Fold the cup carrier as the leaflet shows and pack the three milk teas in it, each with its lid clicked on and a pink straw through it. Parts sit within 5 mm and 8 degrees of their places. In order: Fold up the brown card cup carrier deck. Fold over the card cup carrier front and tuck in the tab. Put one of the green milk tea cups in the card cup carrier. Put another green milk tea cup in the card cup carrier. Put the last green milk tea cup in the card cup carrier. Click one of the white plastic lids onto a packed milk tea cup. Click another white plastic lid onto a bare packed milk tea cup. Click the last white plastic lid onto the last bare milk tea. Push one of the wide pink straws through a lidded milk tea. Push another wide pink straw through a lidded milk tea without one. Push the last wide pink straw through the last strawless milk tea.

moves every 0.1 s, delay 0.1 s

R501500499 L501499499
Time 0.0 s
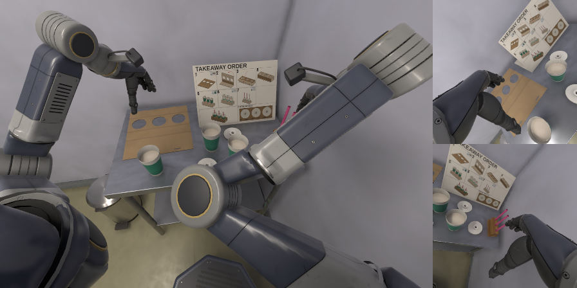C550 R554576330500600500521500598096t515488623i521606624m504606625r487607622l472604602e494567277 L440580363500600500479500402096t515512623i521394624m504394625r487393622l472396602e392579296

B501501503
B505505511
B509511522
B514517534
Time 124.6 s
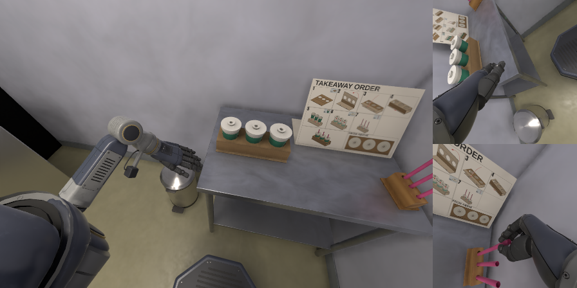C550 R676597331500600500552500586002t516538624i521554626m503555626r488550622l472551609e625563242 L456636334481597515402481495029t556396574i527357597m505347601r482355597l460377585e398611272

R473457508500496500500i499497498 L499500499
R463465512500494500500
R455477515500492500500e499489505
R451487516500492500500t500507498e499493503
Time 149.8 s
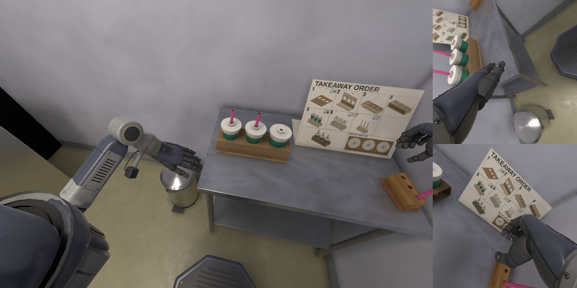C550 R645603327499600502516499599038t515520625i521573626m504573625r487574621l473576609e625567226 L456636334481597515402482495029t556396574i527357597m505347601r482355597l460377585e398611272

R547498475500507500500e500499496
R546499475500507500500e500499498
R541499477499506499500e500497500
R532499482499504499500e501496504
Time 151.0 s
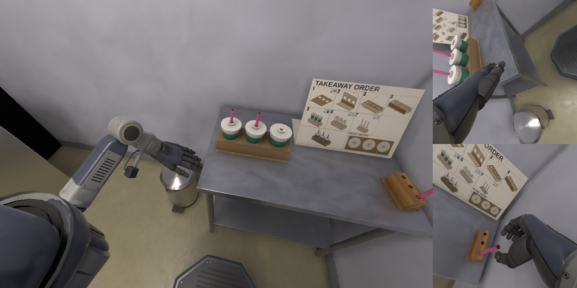C550 R675603311499600500530500595038t515520625i521573626m504573625r487574621l473576609e625566224 L456636334481597515402481495029t556396574i527357597m505347601r482355597l460377585e398611272

hold
hold
hold
R499511498t500506500i500494500m500495500r500495500l500494500
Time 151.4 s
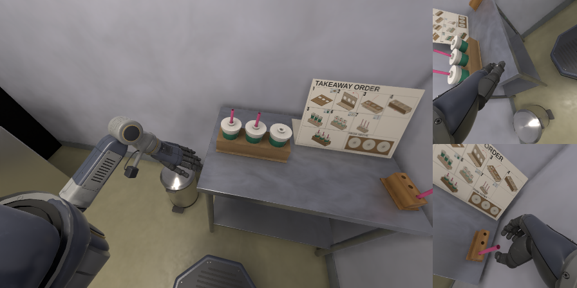C550 R675602311499600500530500595038t515520625i521573626m504573625r487574621l473576609e625566224 L456636334481597515402481495029t556396574i527357597m505347601r482355597l460377585e398611272

R499524497
R499527497t500506500i500494500r500495500
R499521498t500505500i500494500m500495500r500495500l500495500
R499512499t500505500i500494500m500495500r500495500l500495500
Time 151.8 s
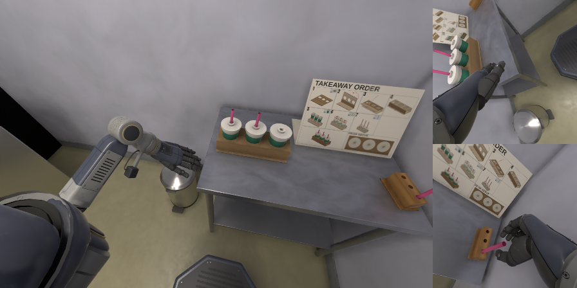C550 R675611310499600500530500595028t515525625i521568626m504569625r487569621l473570609e625571223 L456636334481597515402481495029t556396574i527357597m505347601r482355597l460377585e398611272

Rt500505500i500494500m500495500r500495500l500495500
Rt499505500i500494500m500495500r500495500l500495500
Rt499505500i500494500m500495500r500495500l500495500
Rt500505500i500494500m500495500r500495500l500495500
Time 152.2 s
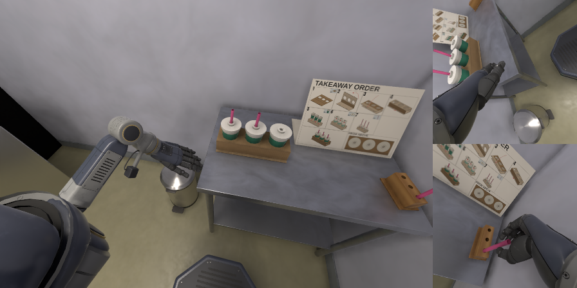C550 R675614310499600500530500595016t515531625i521561626m504563625r487563621l472565609e624573223 L456636334481597515402481495029t556396574i527357597m505347601r482355597l460377585e398611272

Rt500505500i500493500m500495500r500495500l500495500
Rt500505500i500493500m500495500r500495500l500495500
Rt500505500m500495500r500495500l500495500
Rt500504498m500499499r500492500l500493500
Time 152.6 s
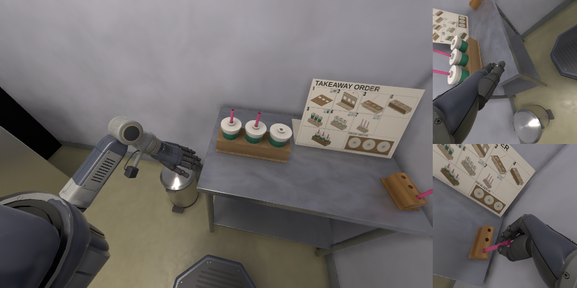C550 R675614310499600500530500595005t515536625i522554626m504557626r487557622l472558609e624573223 L456636334481597515402481495029t556396574i527357597m505347601r482355597l460377585e398611272

R499497499t501508497i499496498m501499499
R499485499t501512495i499495497m501498498e502489500
R499470499m501496498
R498457499i499495498m500494497r500499500l500499500
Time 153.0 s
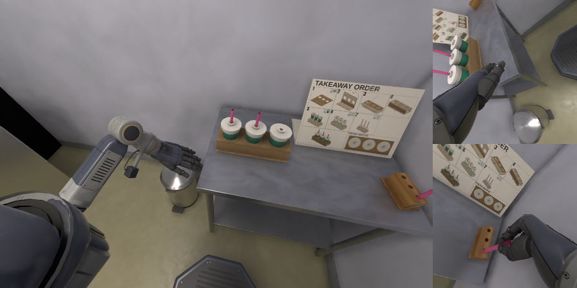C550 R675611310499600500530500595001t516539624i521550625m504558626r487550622l472552609e625571223 L456636334481597515402481495029t556396574i527357597m505347601r482355597l460377585e398611272

R496448501m500493497
R492446504500499500500e503469507
R485448508500498500500t500508498
R474456514500497500500
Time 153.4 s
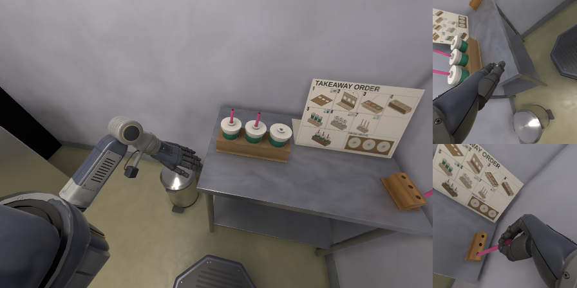C550 R674591311500600500529500596000t516539623i521550625m503558626r487549622l472551609e626560224 L456636334481597515402481495029t556396574i527357597m505347601r482355597l460377585e398611272

R464466520500496500500
R458478524500495500500e500487511
R455489526500494500500e500491512
R453495528500494500500e499495512
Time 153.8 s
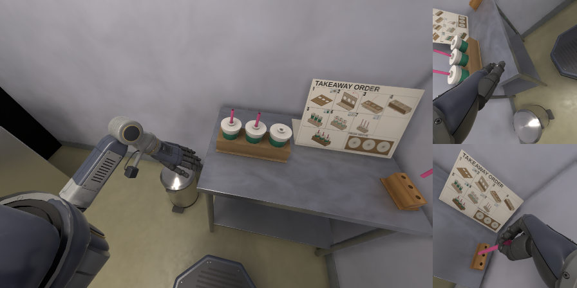C550 R660576320500600500524500597000t516539624i520550625m503558625r487549622l472551609e626552228 L456636334481597515402481495029t556396574i527357597m505347601r482355597l460377585e398611272

R452498527500495500500e499496514
R452499527500494500500e499498518
R452499528500494500500e498498520
R452499528501494501500e498498524
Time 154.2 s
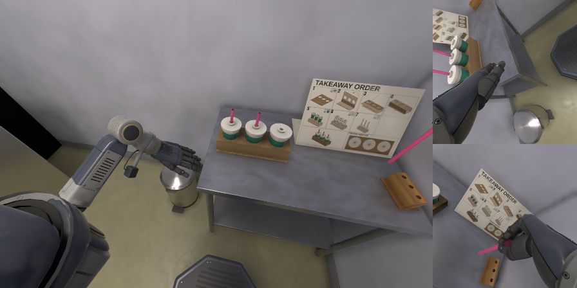C550 R639574332500600500515500599000t516539624i520550625m503558625r487549622l472551609e625549234 L456636334481597515402481495029t556396574i527357597m505347601r482355597l460377585e398611272

R453499527501494501500e496495525
R453499527500495500500
R452499527500495500500
R452498528501494500500
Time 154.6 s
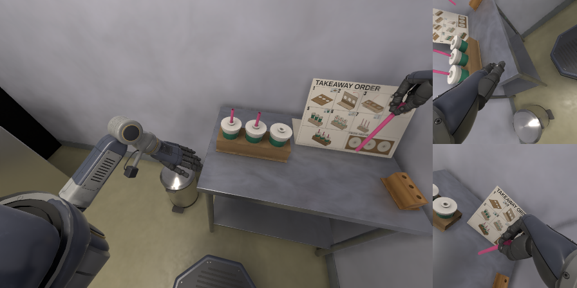C550 R619574345500600500506500600000t516539624i520550625m503558625r487549622l472551609e624547245 L456635334481597515402482495029t556396574i527357597m505347601r482355597l460377585e398611272

R453500527501494500500e490505535
R453500527500494500500e487505537
R453499527500494500500
R453499527500494500500
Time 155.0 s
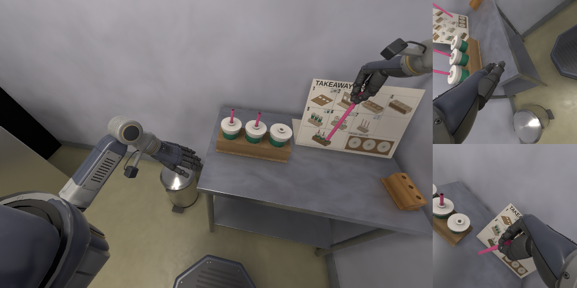C550 R598575357500600500497500600000t516539624i520550625m503558625r487549622l472551609e619548260 L456636334481597515402481495029t556396574i527357597m505347601r482355597l460377585e398611272

R453499527501495500500
R452499527501495500500e475494535
R454500526500495500500t499509497i500495498e473494533
R463504521501495500500e477499527
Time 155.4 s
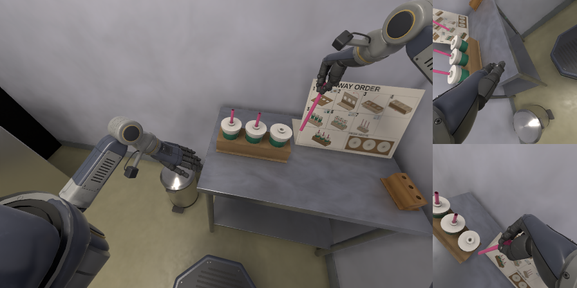C550 R577575370500600500489500599000t516539624i520550625m503558625r487549622l472551609e610547275 L456636333481597515402482495029t556396574i527357597m505347601r482355597l460377585e398611271

R475510514501496500500
R488507506
R496501501
hold
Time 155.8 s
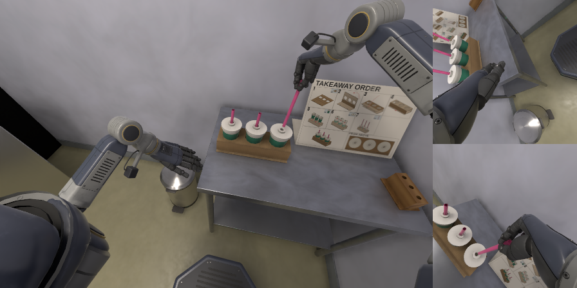C550 R565577377500600500483500599000t515539624i521550625m503558626r487549622l472551609e603547283 L456636333481597515402482495029t556396574i527357597m505347601r482355597l460377585e398611271

hold
hold
R501500499
R500501497
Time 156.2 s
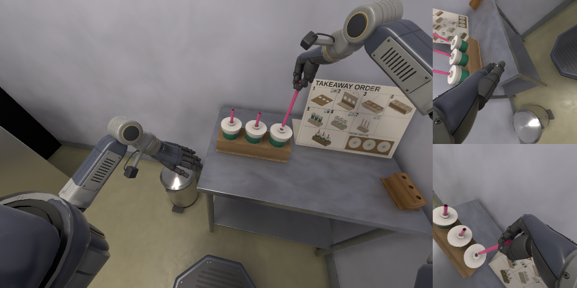C550 R565577377500600500484500599000t515539624i521550625m503558626r487549622l472551609e603547283 L456636333481597515402482495029t556396574i527357597m505347601r482355597l460377585e398611271

R499501494501500500500
R498502492
R499503493501500500500
R499503495
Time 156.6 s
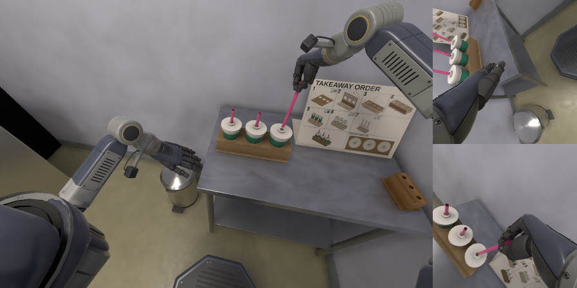C550 R565578375500600501483499599000t515539624i521550625m503558626r487549622l472551609e604548282 L456636333481597515402482495029t556396574i527357597m505347601r482355597l460377585e398611271

R500502497
hold
hold
hold
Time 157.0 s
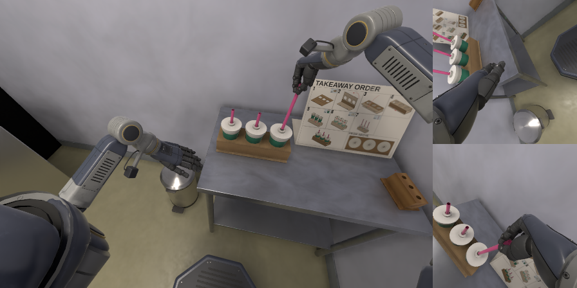C550 R564579374500600502483498599000t515539624i521550625m503558626r487549622l472551609e605549281 L456636333481597515402482495029t556396574i527357597m505347601r482355597l460377585e398611271

Rt498508497m501493497
hold
hold
R501499498
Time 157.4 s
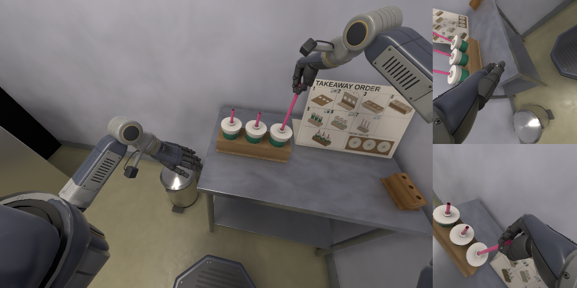C550 R564579374500600501483498599000t515539624i521549625m504558626r487549622l472551609e605549281 L456636333481597515402482495029t556396574i527357597m505347601r482355597l460377585e398611271

hold
hold
hold
R500501500
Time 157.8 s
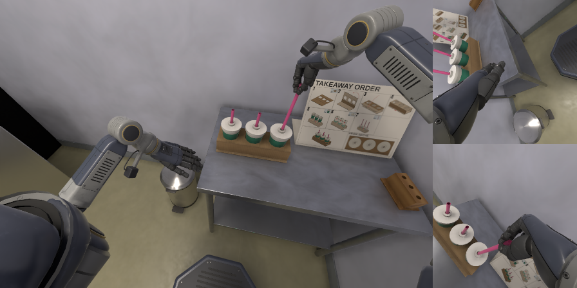C550 R565579374500600502483498599000t515539624i521549625m504558626r487549622l472551609e605549281 L456636333481597515402482495029t556396574i527357597m505347601r482355597l460377585e398611271

R501502501
R501506500
R500508499
R500506499
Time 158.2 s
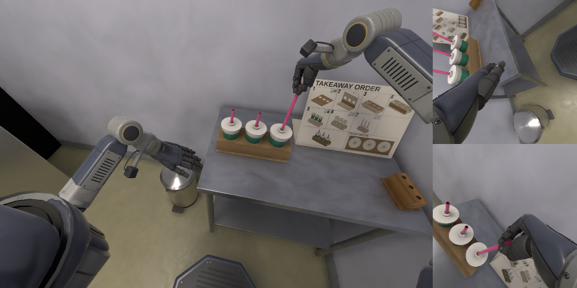C550 R565581375500600501483499599000t515539624i521549625m504558626r487549622l472551609e605550281 L456636333481597515402482495029t556396574i527357597m505347601r482355597l460377585e398611271

hold
hold
hold
R500515498
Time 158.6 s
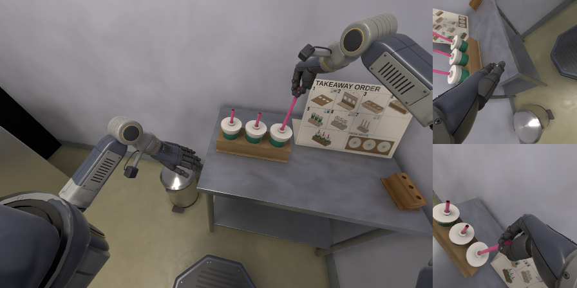C550 R565582375500600501483498599000t515539624i521549625m504558626r487549622l472551609e605551281 L456636333481597515402482495029t556396574i527357597m505347601r482355597l460377585e398611271

R499532498e504513497
R499541498
R500544498
R499544498
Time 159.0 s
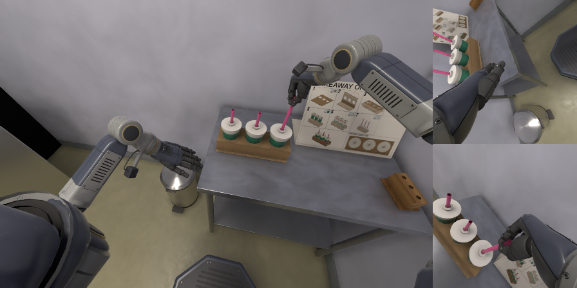C550 R565594375500600501483499599000t515539624i521549625m504558626r487549622l472551609e607556280 L456636333481597515402482495029t556396574i527357597m505347601r482355597l460377585e398611271

R499541498
R499530498e499514500
R500519498
R500508499
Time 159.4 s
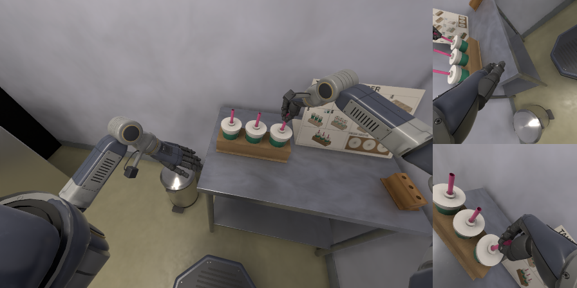C550 R564612374500600501483499599000t515539624i521549625m504558626r487549622l472551609e607565279 L456636333481597515402482495029t556396574i527357597m505347601r482355597l460377585e398611271

Rt499508497m501492496
hold
hold
Rt500504499i500498499m500496498
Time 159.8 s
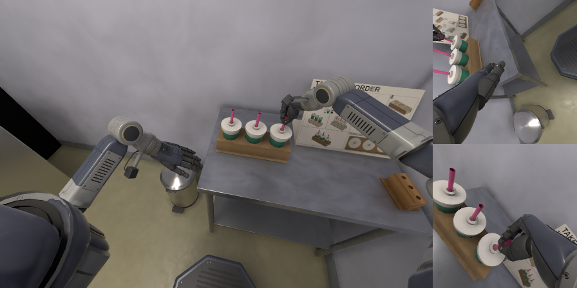C550 R564614374500600502483498599000t515538624i521549625m504558625r487549622l472551609e607566279 L456636333481597515402482495029t556396574i527357597m505347601r482355597l460377585e398611271

R500497499t500501500i500501500m499500500
R500496499t500499500i500502500m500502500r500502500l500502500
R500494498t500498500i500503500m500503500r500503500l500503500
R500484498t500496500i500504500m500504500r500505500l500505500
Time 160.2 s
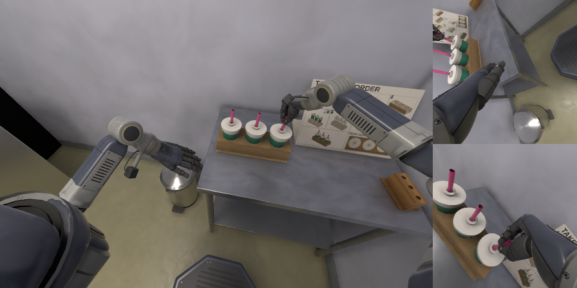C550 R564613374500600502483498599002t515537624i521550625m503559626r487549622l472551609e607566279 L456636333481597515402482495029t556396574i527357597m505347601r482355597l460377585e398611271

R500472497t500492500i500513501m500508500r500513501l500512500
R499462491t500484500i500518501m500514500r500524501l500522500e504479497
R499461481t500478500i500522501m500515500r500526500l499523501
R497473467t500480500i500523500m500518500l500519501
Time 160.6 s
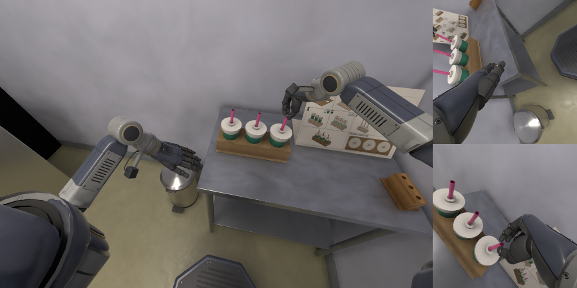C550 R564602373500600502483498599020t515530624i521561625m504567626r487562622l472563609e608560278 L456636333481597515402482495029t556396574i527357597m505347601r482355597l460377585e398611271

R496488455m500512500r500511499l501511500
R496497450500500500500t500494500r500507500l502507499e519497471
R496500449l501505499e518496469
R496501449e515499470
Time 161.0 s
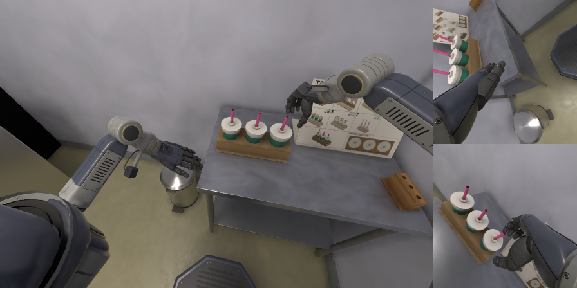C550 R563595356500600502484498599059t515510624i521583625m504584626r487582622l472583610e616556268 L456636333481597515402482495029t556396574i527357597m505347601r482355597l460377585e398611271

R496500451e514500469
R496500460
R497500471
R498500485
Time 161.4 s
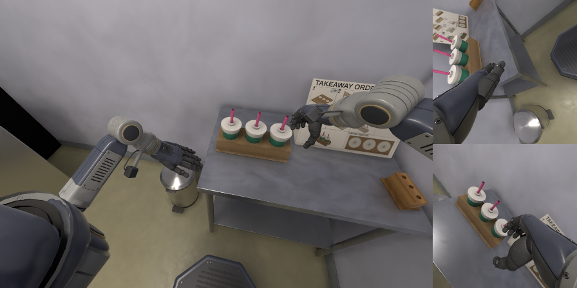C550 R561595336500600503484497599060t515509624i521584625m504585626r487585622l472587609e622556255 L456636334481597515402482495029t556396574i527357597m505347601r482355597l460377585e398611272

hold
hold
hold
hold
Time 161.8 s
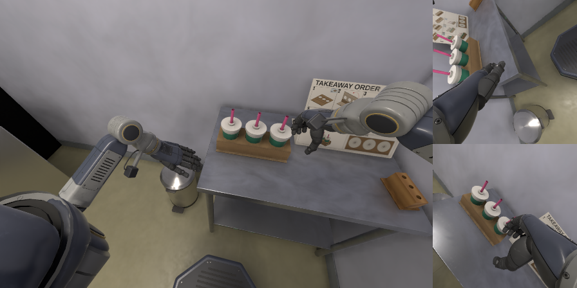C550 R560595332500600502484498599060t515509624i521584625m504585626r487585622l472587609e623556252 L456636334481597515402482495029t556396574i527357597m505347601r482355597l460377585e398611272

hold
hold
hold
hold
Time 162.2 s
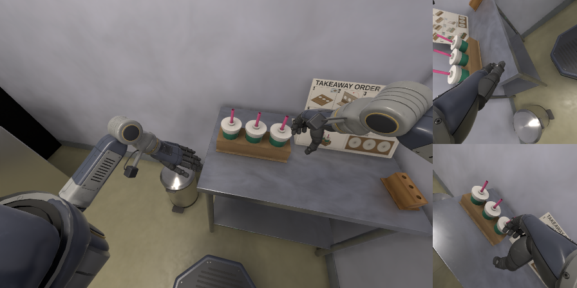C550 R560595332500600502483498599060t515509624i521584625m504585626r487585622l472587609e623556253 L456636334481597515402482495029t556396574i527357597m505347601r482355597l460377585e398611272

hold
hold
hold
hold
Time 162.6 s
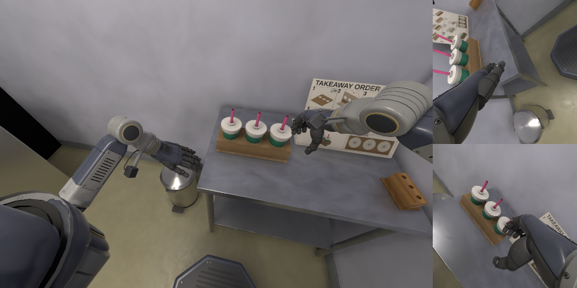C550 R560595332500600502483498599060t515509624i521584625m504585626r487585622l472587609e623556252 L456636334481597515402482495029t556396574i527357597m505347601r482355597l460377585e398611272

hold
hold
hold
hold
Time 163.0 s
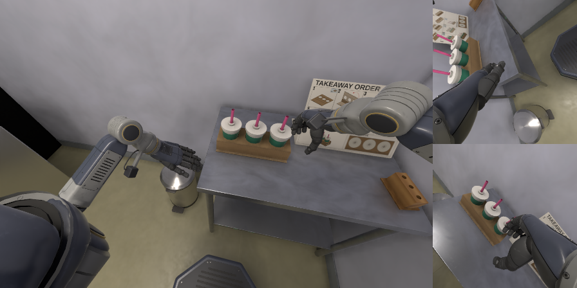C550 R560595332500600502483498599060t515509624i521584625m504585626r487585622l472587609e623556252 L456636334481597515402482495029t556396574i527357597m505347601r482355597l460377585e398611272

done
